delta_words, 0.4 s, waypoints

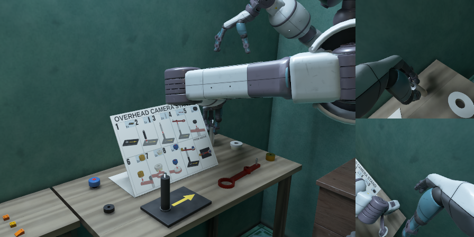R 244 159 1511, 0 100 0, -86 0 51, 119, tips 21 -14 152, 34 130 154, 9 130 155. L 169 535 1511, 0 100 0, 49 0 -87, 20, tips 21 -33 153, 34 -72 155, 9 -74 154. Camera 627, 0 31 95, 100 -1 0

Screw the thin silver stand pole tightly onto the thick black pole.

Rt500500500i500500500m499500500 L right 3 up 24 near 4 tipaway 0 close 18t502484496i499505497m499507498
